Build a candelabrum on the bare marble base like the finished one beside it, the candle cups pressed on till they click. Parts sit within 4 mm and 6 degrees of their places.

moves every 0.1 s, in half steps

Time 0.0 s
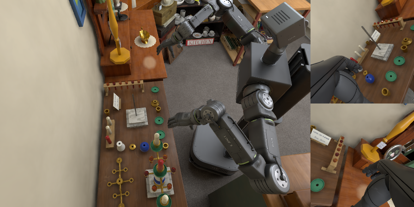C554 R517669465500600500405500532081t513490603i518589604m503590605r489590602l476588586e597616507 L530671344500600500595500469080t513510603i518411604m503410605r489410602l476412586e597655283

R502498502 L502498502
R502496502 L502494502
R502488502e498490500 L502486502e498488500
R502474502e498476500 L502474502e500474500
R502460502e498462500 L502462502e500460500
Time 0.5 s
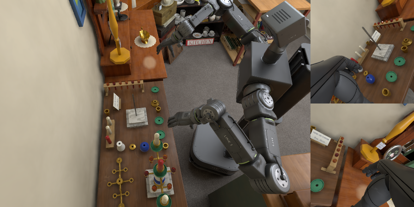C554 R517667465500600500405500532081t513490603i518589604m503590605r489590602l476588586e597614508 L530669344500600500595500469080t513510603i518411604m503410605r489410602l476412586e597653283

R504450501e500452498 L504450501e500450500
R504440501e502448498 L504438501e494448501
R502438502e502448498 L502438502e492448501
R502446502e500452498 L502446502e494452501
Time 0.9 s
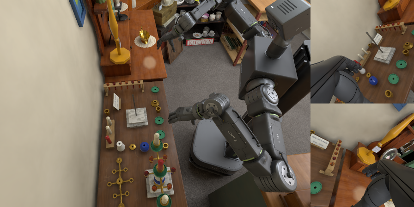C554 R517658465500600500405500532081t513490603i518589604m503590605r489590602l476588586e597605507 L530659344500600500595500469080t513510603i518411604m503410605r489410602l476412586e597645284

R502450502e498454500 L502450502e498452500
R502452502e498452500 L502450502e500450500
R504448501e498450500 L502446502e500448500
R504448501e498448498 L504446501e500448500
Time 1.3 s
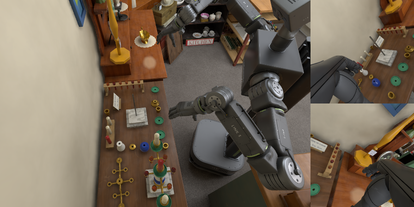C554 R517649465500600500405500532081t513490603i518589604m503590605r489590602l476588586e597597507 L530650344500600500595500469080t513510603i518411604m503410605r489410602l476412586e596636284

R504446501e500448498 L504446501e500448500
R502448502e498452498 L502450502e498450500
R502450502e498452498 L502450502e498450500
R502450502e498452500 L502450502e498450500
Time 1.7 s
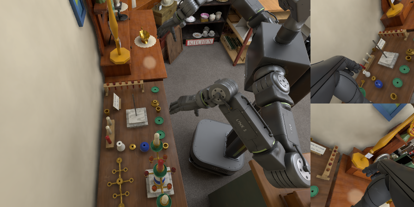C554 R517640465500600500405500532081t513490603i518589604m503590605r489590602l476588586e597588507 L530641344500600500595500469080t513510603i518411604m503410605r489410602l476412586e596627284

R502448502e498450500 L502446502e500448500
R504446501e498448500 L504446501e500446500
R504446501e498446498 L504444501e500444500
R502446502e500446498 L504446501e500446500
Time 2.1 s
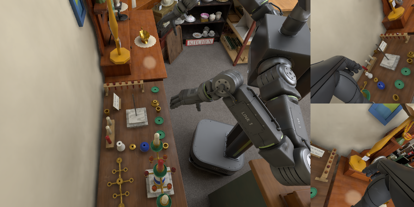C554 R517631465500600500405500532081t513490603i518589604m503590605r489590602l476588586e597578507 L530633344500600500595500469080t513510603i518411604m503410605r489410602l476412586e597617284

R502448502e498450498 L502448502e498448500
R502454502e498452500 L502454502e500450500
R502466502e496460501 L502464502e504456499
R502480502e498474500 Le504470499
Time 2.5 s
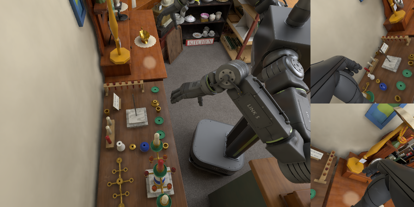C554 R517622465500600500405500532081t513490603i518589604m503590605r489590602l476588586e597569507 L530623344500600500595500469080t513510603i518411604m503410605r489410602l476412586e597609283

hold
L502496502
hold
hold
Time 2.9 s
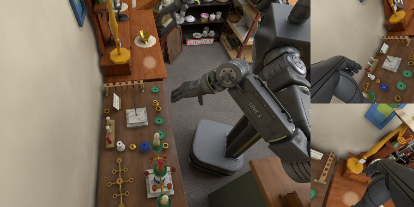C554 R517621465500600500405500532081t513490603i518589604m503590605r489590602l476588586e597568507 L530623344500600500595500469080t513510603i518411604m503410605r489410602l476412586e597607283

hold
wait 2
R504498501 L503498504
L499502504504500499500
L496504509506502499500e492512501
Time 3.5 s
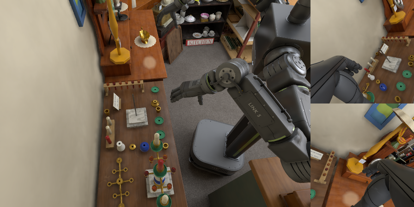C554 R517621465500600500405500532081t513490603i518589604m503590605r489590602l476588586e597568507 L529623344500600501595500469080t513510603i518411604m503410605r489410602l476412586e597607283

L492506512508502500500e487520505
L489508516510502500500e485518505
L486510521512502500500e483520505
L484512525516504499500e481520508
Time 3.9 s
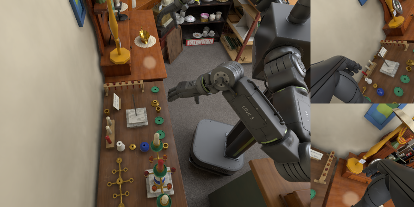C554 R517621465500600500405500532081t513490603i518589604m503590605r489590602l476588586e597568507 L527625347501600508594502467080t513510603i518411604m503410605r489410602l476412586e595610284

L481512530516506499500e475524509
L480512534516506499500e473520509
L477510541516506499500e464520513
L476510543516508499500e464518513
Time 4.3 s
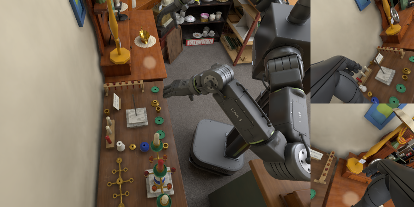C554 R517621465500600500405500532081t513490603i518589604m503590605r489590602l476588586e597568507 L523627354503598518593504464080t513510603i518411604m503410605r489410602l476412586e590614286

L476510545514508499500e464516513
L476510547512508500500e464510513
L476508547510508500500e460506516
L478508547510508500500e462502515
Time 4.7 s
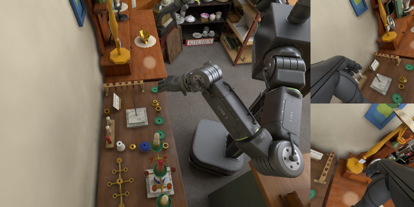C554 R517621465500600500405500532081t513490603i518589604m503590605r489590602l476588586e597568507 L518629362505597524591506459080t513510603i518411604m503410605r489410602l476412586e584616289

L480506543508508500500e464498515
L479504541506508501500e464492515
L480504534502506502500e466492515
L484504532502506502500e470490514
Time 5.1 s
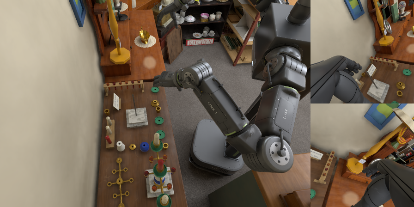C554 R517621465500600500405500532081t513490603i518589604m503590605r489590602l476588586e597568507 L514630369506596527589507455080t513510603i518411604m503410605r489410602l476412586e577615291

L484504525500504502500e476490511
L486502521500504502500e478488510
L489500516e485488505
L490500512500502502500e485488507
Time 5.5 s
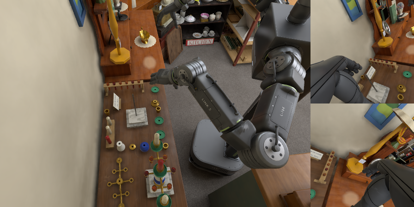C554 R517621465500600500405500532081t513490603i518589604m503590605r489590602l476588586e597568507 L511631373506596527588508453080t513510603i518411604m503410605r489410602l476412586e574613293

L494500509e491496504
L495500507e493500503
Le494502503
hold
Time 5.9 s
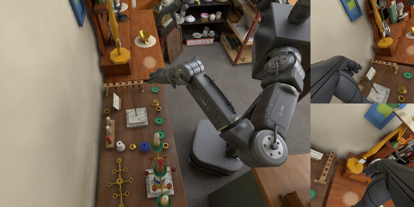C554 R517621465500600500405500532081t513490603i518589604m503590605r489590602l476588586e597568507 L510631374505596527588508453080t513510603i518411604m503410605r489410602l476412586e572611293

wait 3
L504498501
L507496503
hold
hold
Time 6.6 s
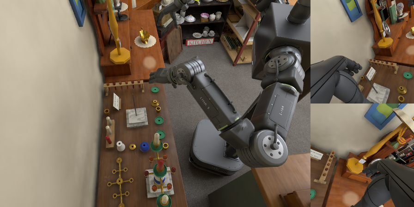C554 R517621465500600500405500532081t513490603i518589604m503590605r489590602l476588586e597568507 L510631374505596527588508453080t513510603i518411604m503410605r489410602l476412586e572611293

hold
B501500501
B504502508
B510505520
B517509534
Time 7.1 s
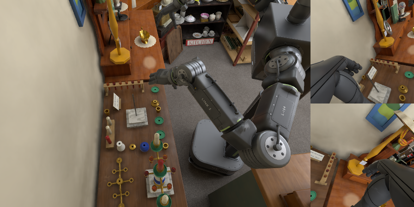C554 R514621462500600500404500529081t513490603i518589604m503590605r489590602l476588586e592568506 L510631371504596527589509455080t513510603i518411604m503410605r489410602l476412586e573611291

L495502497500500500500 B524512546
L495504495 B530515557
B534517566
B537520573
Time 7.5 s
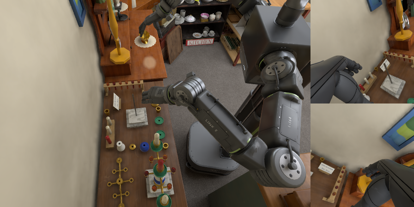C554 R492622437500600500401500514081t513490603i518589604m503590605r489590602l476588586e563568494 L502631347500596527595508470080t513510603i518411604m503410605r489410602l476412586e579612279

B539521577
B539521578
B538521576
B537520572
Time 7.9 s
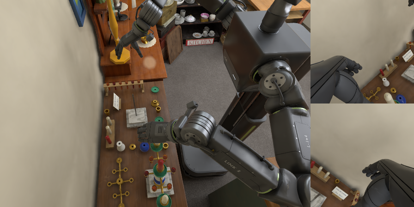C554 R471621398500600500400500491081t513490603i518589604m503590605r489590602l476588586e527568469 L501631312494596527599508492080t513510603i518411604m503410605r489410602l476412586e591611263

B534518565
B529515557
B523512546
B517508534
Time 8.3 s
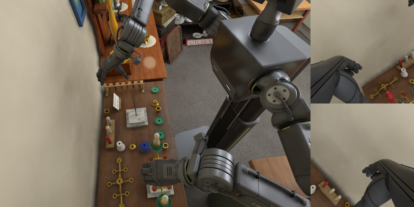C554 R460621365500600501403500474081t513490603i518589604m503590605r489590602l476588586e504568445 L504632285490596526599508509080t513510603i518411604m503410605r489410602l476412586e602611253

B510505521
hold
hold
hold
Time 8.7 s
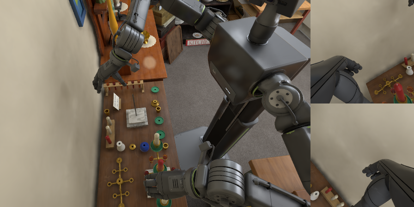C554 R459621358500600500404500470081t513490603i518589604m503590605r489590602l476588586e499568440 L506631281488596525599509513080t513510603i518411604m503410605r489410602l476412586e604611251

hold
hold
hold
hold
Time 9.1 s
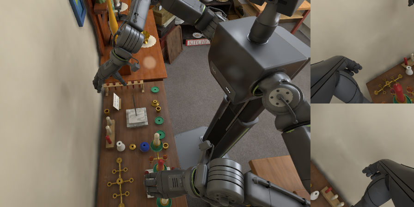C554 R459621358500600500404500470081t513490603i518589604m503590605r489590602l476588586e499568440 L506631281489596525599508513080t513510603i518411604m503410605r489410602l476412586e604611251

hold
hold
hold
Ri499500500m500492500r500497501
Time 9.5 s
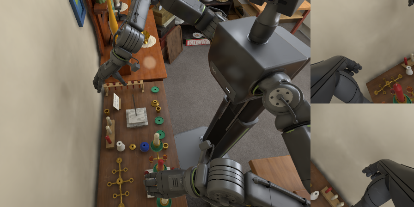C554 R459621359500600500404500470081t513490603i518589604m503590605r489590602l476588586e499568440 L506631281488596525599508513080t513510603i518411604m503410605r489410602l476412586e604611251

Ri497500500m500471494r500480500l501490505
Ri496500500m501453476r501451484l504464503
Ri496500500m502458464r502449462l506447484
Rm502477467r502467457l505458462
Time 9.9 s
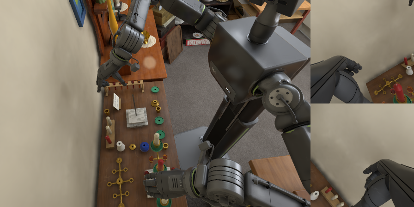C554 R459621358500600500404500470064t513490603i514589604m504544584r490543587l480551589e499568440 L506631281489596525599508513080t513510603i518411604m503410605r489410602l476412586e604611251

Rl502481463
Rm500498493l500498479
Rm500500496l500501493
R503502507t500503501i500496501m500500497r500501497
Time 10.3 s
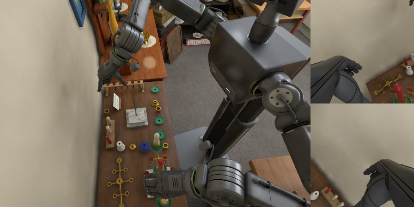C554 R459621358500600500404500470060t513489603i513588604m505536565r492533559l482532552e499568440 L506631281489596525599508513080t513510603i518411604m503410605r489410602l476412586e604611251

R508512521496500499500t500509501i500490501r500501497
R514528540493500497500t500511501i500488500
R519548568489502496500t500512500i500491499
R525564587485504495500t500509500i500496500
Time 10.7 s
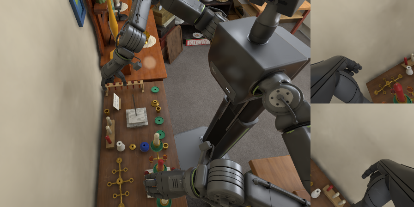C554 R461626364501600497404500471042t513501605i513574605m505537563r492534556l482533551e499570447 L506631280489596525599508513080t513510603i518411604m503410605r489410602l476412586e604611251

R530578596483504495500t500516500i500486500m500500498r500500499l500500499
R533586598482502493500t500503500i500497500m500500499r500500499e522560606
R534590593482502493500t501512499i501489499e529564600
R535592587484502493500t500497500i500505500m500500501r500500501e534568595
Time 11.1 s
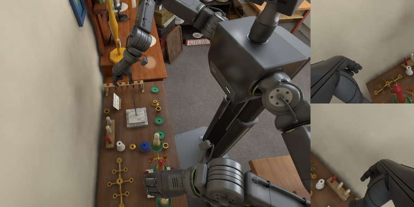C554 R466640380504599486404500472028t513511605i513566605m505537562r492534555l482533550e503581466 L506631281489596525599508513080t513510603i518411604m503410605r489410602l476412586e604611251

R538596582485502495500r500500501e541570588
R537598578487504494500e544568579
R541600576487502496500e548570570
R540602572489502496500e551578564
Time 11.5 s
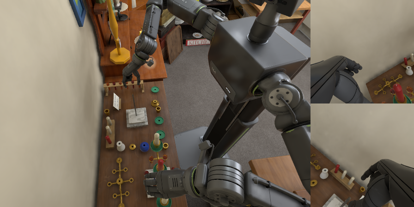C554 R473658394507597477403500474032t513509605i513571606m505537562r492534556l482533550e511593481 L506631281489596525599508513080t513510603i518411604m503410605r489410602l476412586e604611251

R544604569491502498500e551570555
R543606565493502497500e554566549 Le496506501
R544606563493502497500
R544608561493502497500
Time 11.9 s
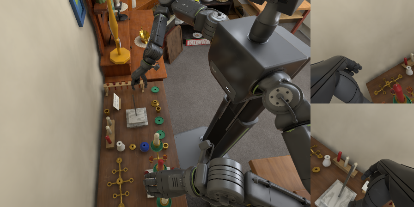C554 R481676405508596472403501475033t513508605i513571606m505537562r492534556l482533550e521605490 L506631281488596525599509513080t513510603i518411604m503410605r489410602l476412586e604611251

R548608558494502499500
R549608556496502499500
R549608554496502499500
R549608552494502499500
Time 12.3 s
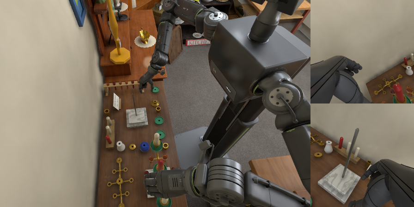C554 R489696415508594468403501476033t513508605i513571606m505537562r492534556l482533550e527612493 L506631281489596525599508513080t513510603i518411604m503410605r489410602l476412586e604612251

R550610550494502499500
R549606544494502499500
R543592535492502500500e496542489
R535574522492502500500
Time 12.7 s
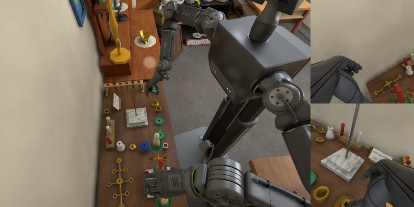C554 R497715422509593464403500478033t513508605i513571606m505537562r492534556l482533550e528619492 L506631281489596525599508513080t513510603i518411604m503410605r489410602l476412586e604612251

R523550512492502500500
R513530504
R506512501496500499500
hold
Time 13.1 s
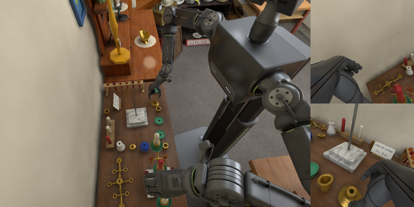C554 R500722423509591460402500478033t513508605i513571606m505537562r492534556l482533550e527623491 L506631281489596525599508513080t513510603i518411604m503410605r489410602l476412586e604612251

R500498500500500500500
R500498502
hold
R502502500t500504500i500497500
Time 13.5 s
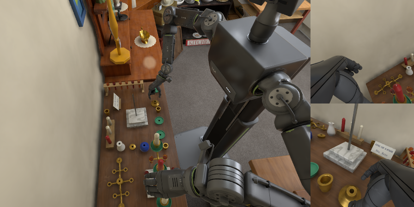C554 R500722424509591460402500478033t513508605i513571606m505537562r492534556l482533550e527623491 L506631281489596525599508513080t513510603i518411604m503410605r489410602l476412586e604612251

R500512492t500505500i500496500
R499522486i500496500
R499528484t500504500i500495500
R501528485t500504500i500495500
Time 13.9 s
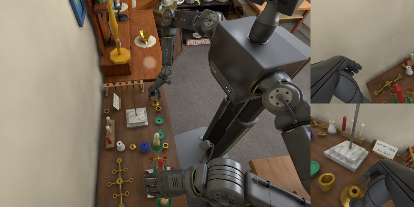C554 R500725422509591460402500478026t513513605i513566606m505537562r492534556l482533550e526626489 L506631281489596525599508513080t513510603i518411604m503410605r489410602l476412586e604612251

R504522491t500504500i500495500
R503514495t500504500i500494500
R504508497t500505500i500494500
Rt500505500i500494500
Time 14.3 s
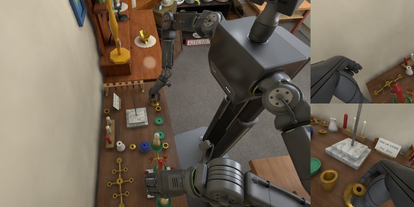C554 R500728420509591460402500478019t513517605i513560606m505537562r492534556l482533550e525629487 L506631281489596525599508513080t513510603i518411604m503410605r489410602l476412586e604612251

Rt500505500i500494500
Rt499505500i500494500
Rt500502499i500497499
Rt500507498i501493498m500500499r500500499
Rt501512497i502489496m500500497r500500497l501500498
Rt501513496i502488496
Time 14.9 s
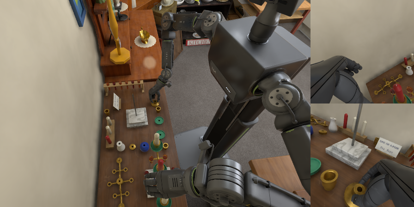C554 R500728420509591460402500478012t513521605i513555605m505537561r492534555l482533549e525629487 L506631281489596525599508513080t513510603i518411604m503410605r489410602l476412586e604612251

Rt501513497m500500497
R500498502i501488497m500500497r500500498l500500498
R500494502r500500498
R500484500m500500497r500500498l500500498
